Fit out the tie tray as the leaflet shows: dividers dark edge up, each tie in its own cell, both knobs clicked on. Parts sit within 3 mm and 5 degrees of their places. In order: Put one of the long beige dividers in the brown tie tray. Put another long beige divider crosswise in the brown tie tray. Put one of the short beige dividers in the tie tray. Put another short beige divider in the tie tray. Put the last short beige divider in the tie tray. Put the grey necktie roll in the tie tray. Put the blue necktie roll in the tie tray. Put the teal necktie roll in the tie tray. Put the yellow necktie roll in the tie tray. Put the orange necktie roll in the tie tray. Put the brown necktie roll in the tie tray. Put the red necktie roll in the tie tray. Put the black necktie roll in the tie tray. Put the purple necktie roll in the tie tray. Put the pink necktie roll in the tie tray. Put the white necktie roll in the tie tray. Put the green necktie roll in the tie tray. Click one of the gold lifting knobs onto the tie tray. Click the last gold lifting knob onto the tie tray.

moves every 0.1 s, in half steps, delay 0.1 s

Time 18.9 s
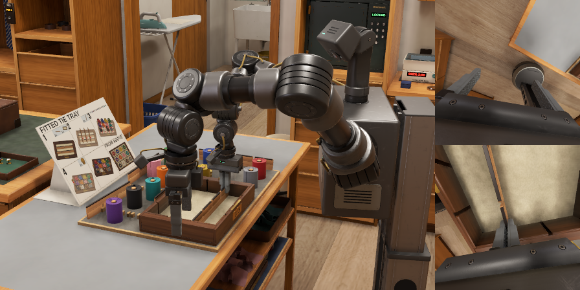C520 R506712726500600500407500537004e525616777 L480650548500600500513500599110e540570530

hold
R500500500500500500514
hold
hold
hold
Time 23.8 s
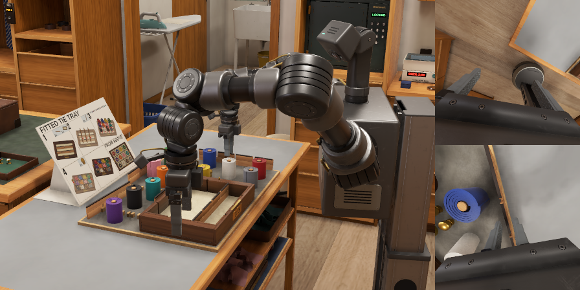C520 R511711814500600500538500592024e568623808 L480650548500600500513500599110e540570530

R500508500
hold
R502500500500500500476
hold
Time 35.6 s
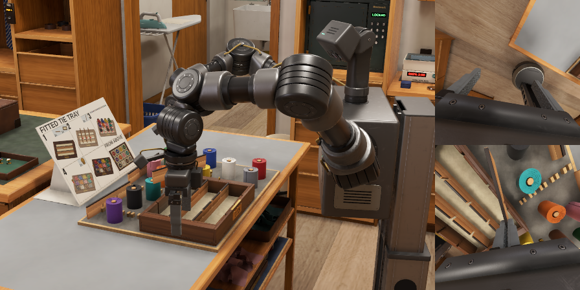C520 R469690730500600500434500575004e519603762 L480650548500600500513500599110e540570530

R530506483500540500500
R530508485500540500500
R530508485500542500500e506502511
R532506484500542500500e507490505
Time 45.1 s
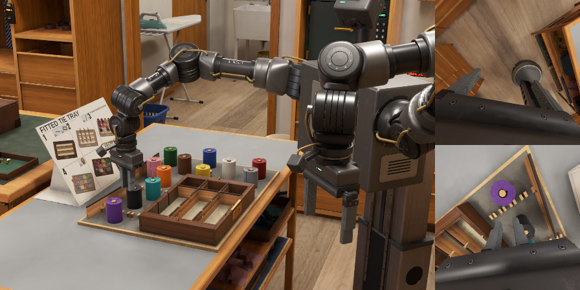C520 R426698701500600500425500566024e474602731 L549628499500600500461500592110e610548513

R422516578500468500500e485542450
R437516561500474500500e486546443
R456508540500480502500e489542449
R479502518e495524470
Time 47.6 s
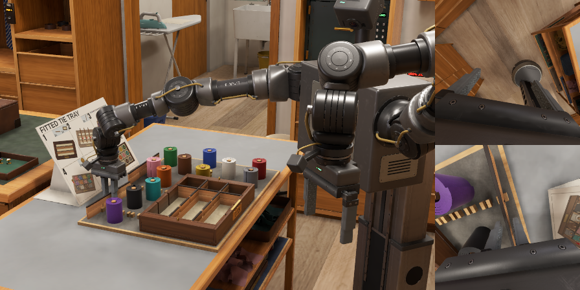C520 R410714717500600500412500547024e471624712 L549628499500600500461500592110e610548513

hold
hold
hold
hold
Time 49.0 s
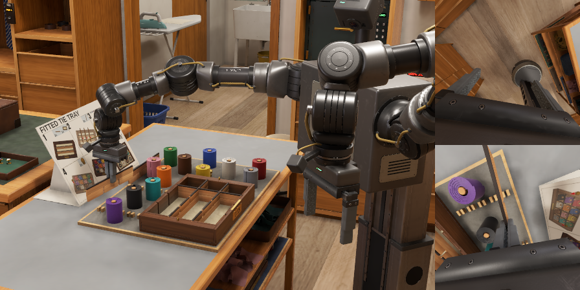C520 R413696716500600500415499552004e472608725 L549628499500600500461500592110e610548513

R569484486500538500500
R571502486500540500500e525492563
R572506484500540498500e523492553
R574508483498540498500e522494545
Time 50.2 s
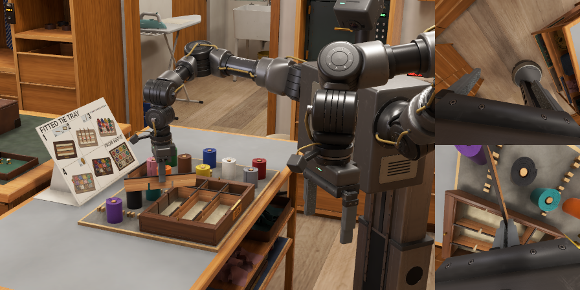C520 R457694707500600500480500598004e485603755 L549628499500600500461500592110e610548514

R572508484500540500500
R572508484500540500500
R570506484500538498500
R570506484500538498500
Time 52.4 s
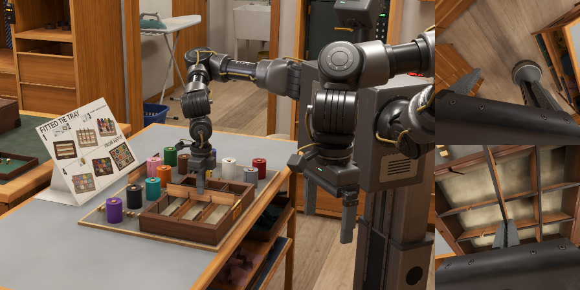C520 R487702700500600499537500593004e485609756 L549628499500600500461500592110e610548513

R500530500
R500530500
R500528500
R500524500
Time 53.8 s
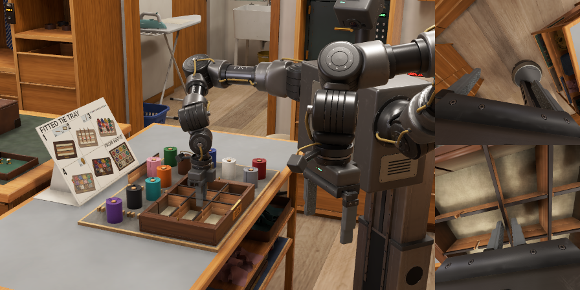C520 R487711700500600500537500593018e485615755 L549628499500600500461500592110e610548513

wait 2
R500478500
R500456502
R491442510500506500500
R483444521500514500506e518462523
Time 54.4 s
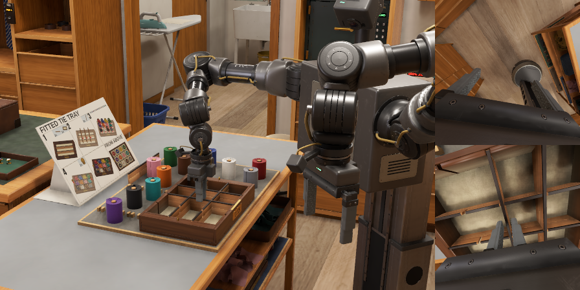C520 R487706701500600499537500593018e485613756 L549628499500600500461500592110e610548513

R466462540500526500500
R452486555500534500500
R444500564502540498500
R442502565502542500500
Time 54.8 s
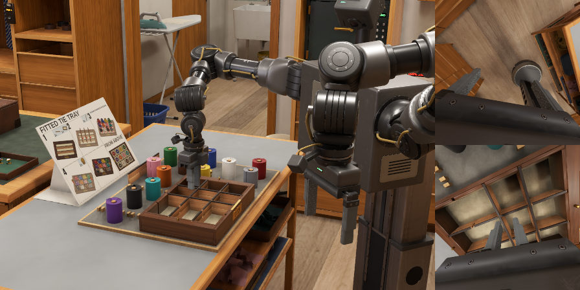C520 R479699709500600499554501584024e490608763 L549628499500600500461500592110e610548513

R442502565500542500500
R444502564500542500500
R444502564500542500500
R444502564500540502500
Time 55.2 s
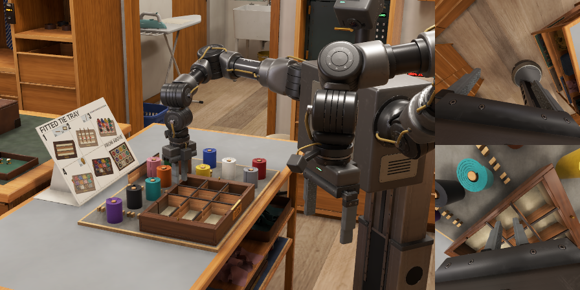C520 R467700722501600499577500564024e496609770 L549628499500600500461500592110e610548513

R444502564500540502500
R444500564502542502500e505494505
R444500562502542500500
R442500563500542500500
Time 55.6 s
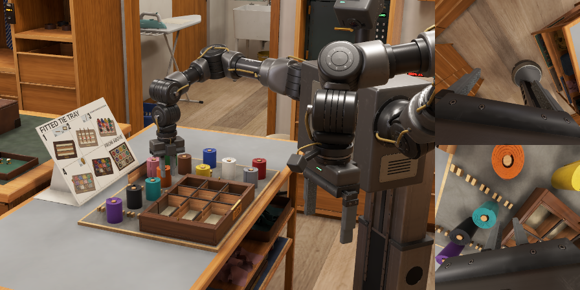C520 R456700735500600499592500540024e498609772 L549628499500600500461500592110e610548513

R442502565500542500500
R444502564502540502500
R444502564502540502500
R444500564502542502500
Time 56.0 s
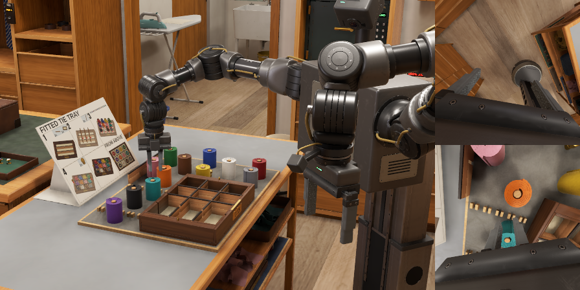C520 R444701748500600499599500512024e496609770 L549628499500600500461500592110e610548513

R444500562500542502500
R444500562500542500500
R444502562502540500500
R446504562502540500500
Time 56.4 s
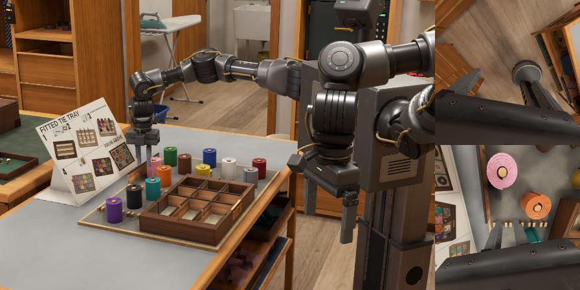C520 R433701761501600499598499482024e491611764 L549628499500600500461500592110e610548513

R456502550502532500500e450522421
R467500534502522502500e459526428
R481496517502510502500e476516455
Re491508481
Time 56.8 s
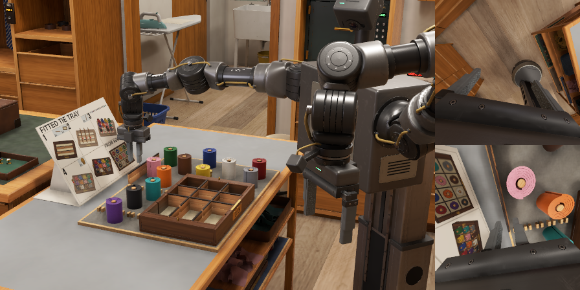C520 R424701770500600500593500462024e481616749 L549628499500600500461500592110e610548513

hold
hold
hold
hold
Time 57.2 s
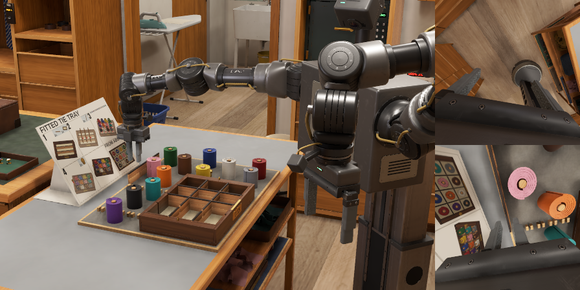C520 R424701770500600500593500462024e480617746 L549628499500600500461500592110e610548513

R500500500
hold
hold
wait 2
R500502500
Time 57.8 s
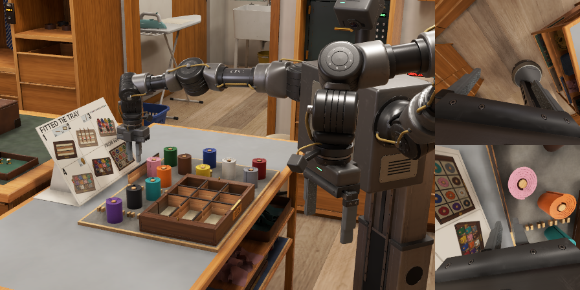C520 R424701770500600500593500462024e480617746 L549628499500600500461500592110e610548513

hold
hold
hold
R500516500500502500500
R498534500
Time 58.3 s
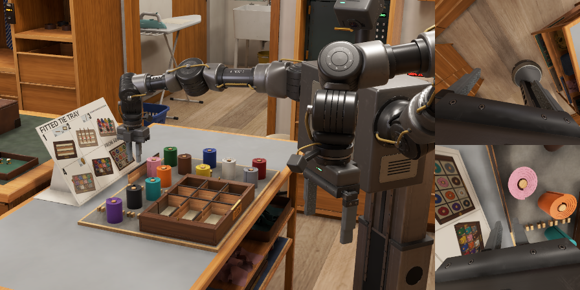C520 R424701770500600500593500462024e480617746 L549628499500600500461500592110e610548513

R500546500500502500500
R498546498
R500542500
R500536500
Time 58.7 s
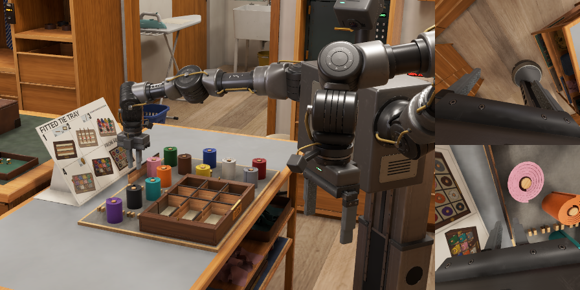C520 R424709770500600500592500461024e479623743 L549628499500600500461500592110e610548513

R500520502
R500508500
hold
R500500500500500500476
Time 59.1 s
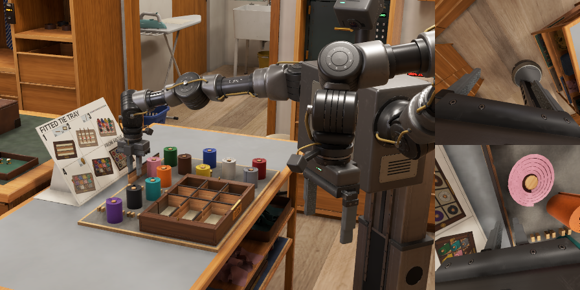C520 R424714770500600500592500461024e479627741 L549628499500600500461500592110e610548513

hold
hold
hold
hold
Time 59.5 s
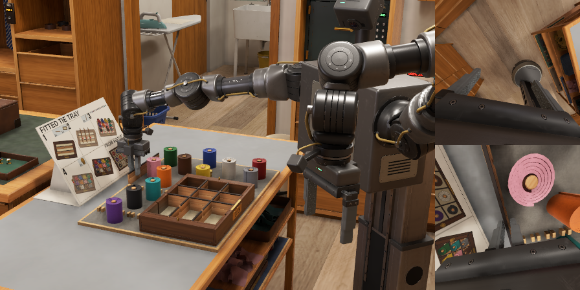C520 R424714770500600500592500461006e479628741 L549628499500600500461500592110e610548513

hold
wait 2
R500478500
R500452500
R502416500
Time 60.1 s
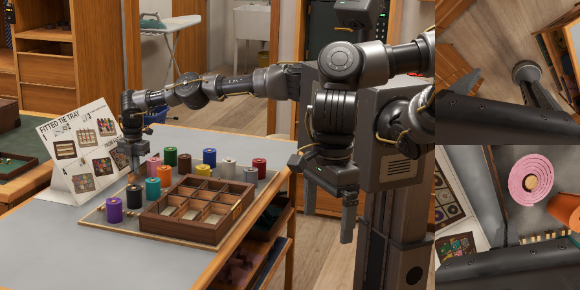C520 R424713770500600500592500461004e479627742 L549628499500600500461500592110e610548513

R508396497500498500500
R519392479500490500500
R533408458500480498500
R548442437500470500500e561440587
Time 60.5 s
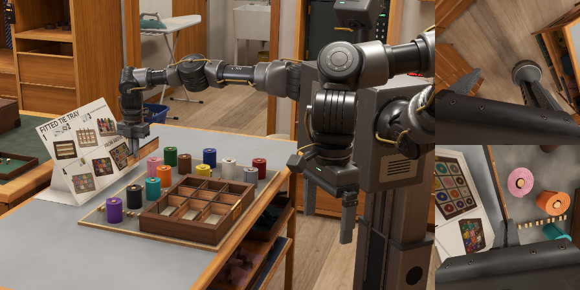C520 R425695769500600500593500463004e482612751 L549628499500600500461500592110e610548513

R560478423500462500500e554460570
R569502413498458498500e545476553
R568508409498458498500
R566510412498458498500
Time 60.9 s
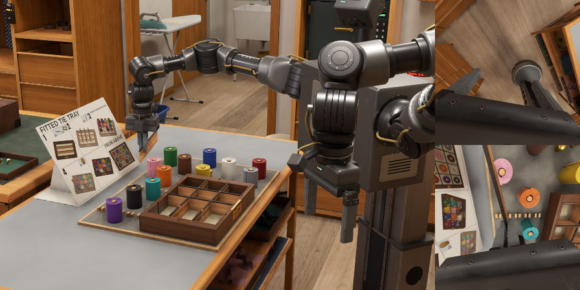C520 R436687755499600501599501487004e493602766 L549628499500600500461500592110e610548513

R566508412498458498500
R566508412500458498500
R566510412500458498500
R566510412500458498500
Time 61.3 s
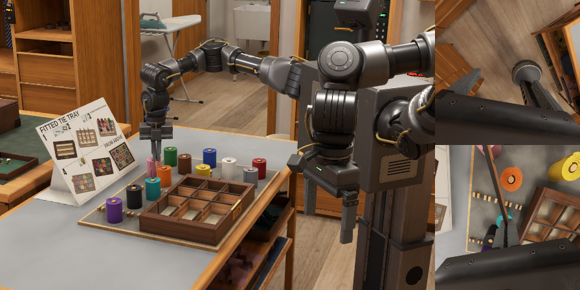C520 R449689737499600500599501516004e497603770 L549628499500600500461500592110e610548513

R568510411499458496500
R568510409500458498500e475492472
R566508412498458498500e472490464
R568508411498458498500e469492461
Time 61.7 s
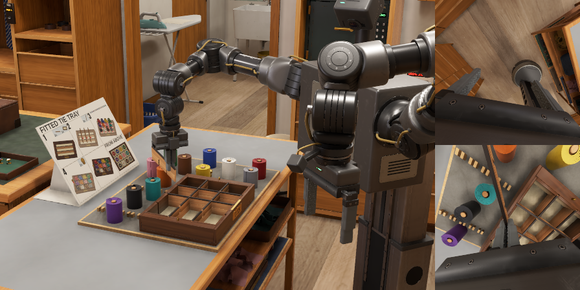C520 R462690720499600501590500544004e494603767 L549628499500600500461500592110e610548513

R568510411500458498500e461496452
R567508414500458498500e457496438
R567508414500458498500e453496429
R567510414500458498500e452498419
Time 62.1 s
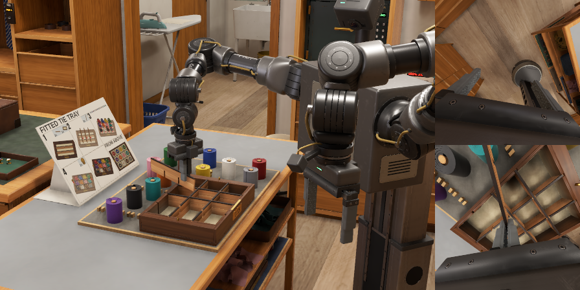C520 R476692702499600500573500569004e487601757 L549628499500600500461500592110e610548513

R564508412500458498500
R565508414500460498500
R560508421500462500500
R545516442500472500500
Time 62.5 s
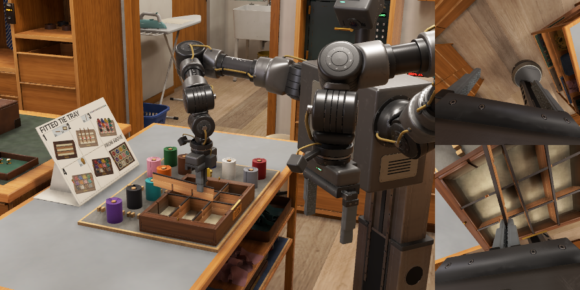C520 R489693685500600500550500587004e477601738 L549628499500600500461500592110e610548513

R525522467500484500500
R510518488
R504508497498498500500
hold
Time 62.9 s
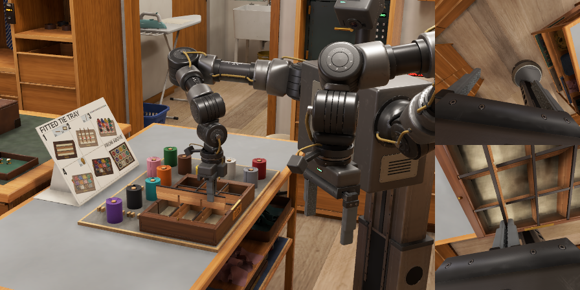C520 R495697676500600501537499593004e473604726 L549628498500600500461500592110e610548513

hold
hold
hold
hold
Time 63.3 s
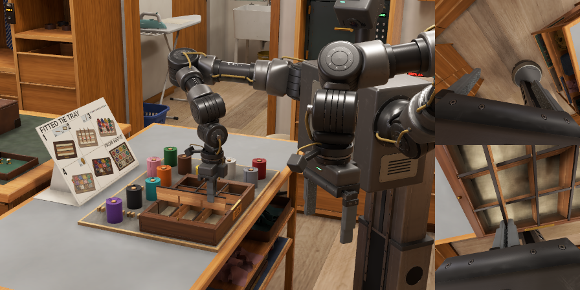C520 R495697676499600500537500593004e473604727 L549628499500600500461500592110e610548513

R500504502
R500510502
R500514500
R500518500
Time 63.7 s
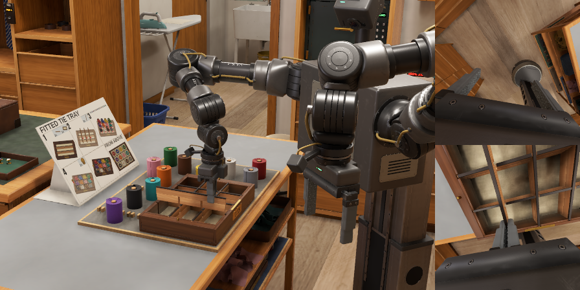C520 R495698676499600500537500593004e473605727 L549628499500600500461500592110e610548513

R500520500
R500524500
R500526500e497516494
R500528502e497516496
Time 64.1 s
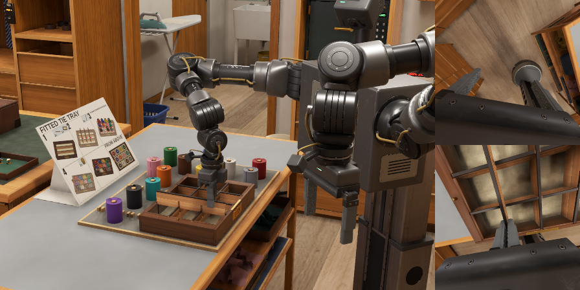C520 R495702676500600500537500593004e473609726 L549628499500600500461500592110e610548513

R500530502
R500530500
R500528500
R500524500
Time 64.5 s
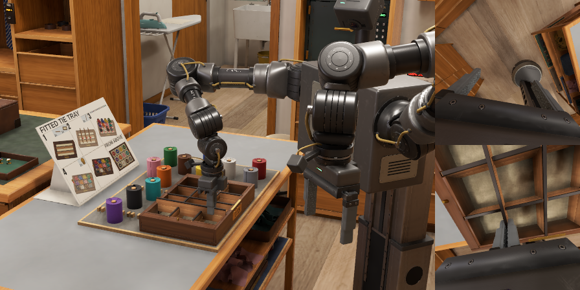C520 R495708676500600500537500593004e473613726 L549628499500600500461500592110e610548513

R500514500
hold
R502500500
hold
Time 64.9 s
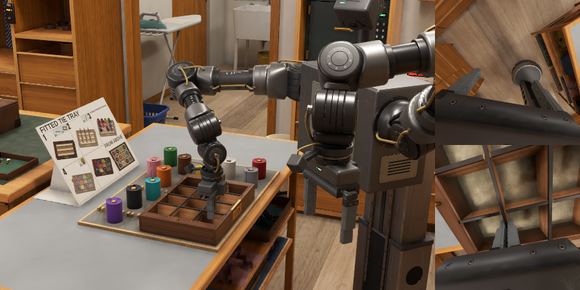C520 R495711676500600500537500593004e473615725 L549628499500600500461500592110e610548513

hold
R500500500502500498514
hold
R500500500500500500500
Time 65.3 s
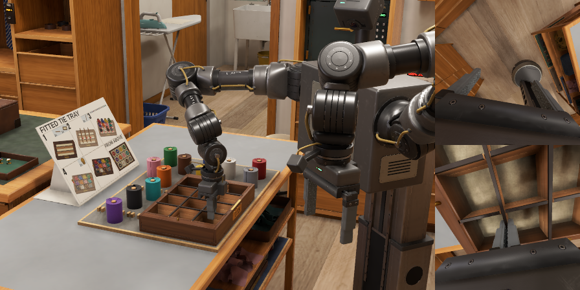C520 R495711676500600500537500593006e473615725 L549628499500600500461500592110e610548513

hold
hold
hold
R500494500
R500486500
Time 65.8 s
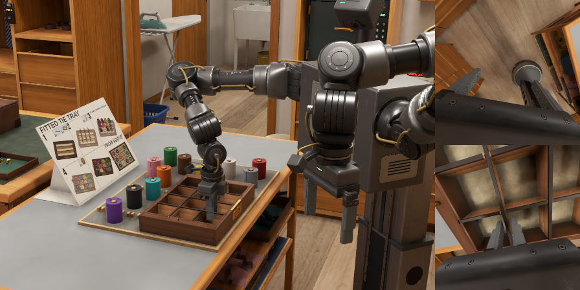C520 R495712676500600500537500593018e473615725 L549628499500600500461500592110e610548513

R500482500
R500484500
R500490500
hold
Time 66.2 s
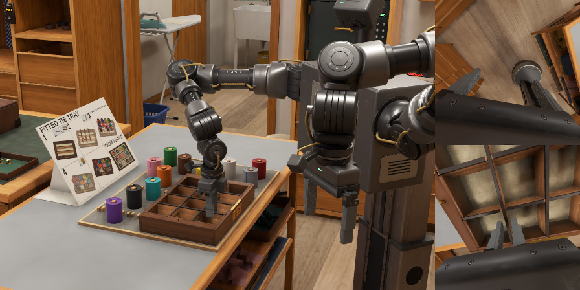C520 R495709676500600500537500593018e472613725 L549628499500600500461500592110e610548513

hold
hold
R500496500e500492500 L500494500e500494500
R500482500e500480500 L500482500e500480500
R500464500e500464500 L500466500e500464500
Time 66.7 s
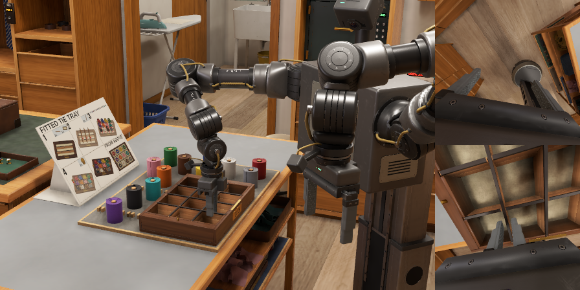C520 R495708676500600500537500593018e472612725 L549628499500600500461500592110e610548513

R500454502e500454500 L500454502e500456500
R500450502e500450500 L502448502e500454502
R500456502e500456500 L502454500e500458500
R500468500e500468500 L500468500e499464496
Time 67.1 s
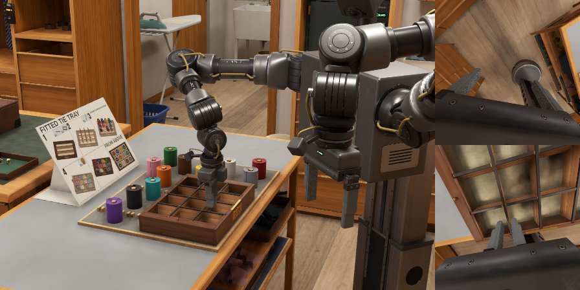C520 R495699676500600500537500593018e472604725 L549619499500600500461500592110e610540514

hold
hold
hold
hold
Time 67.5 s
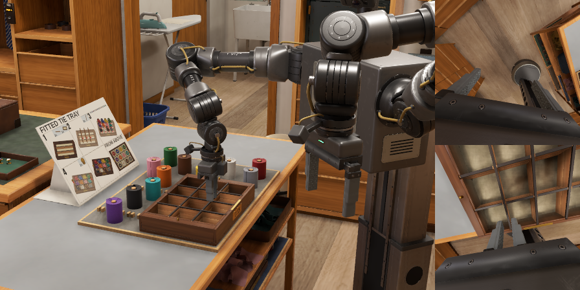C520 R495696676500600500537500593018e473600725 L549615499500600500461500592110e610535513

hold
hold
B500500495
B500500483
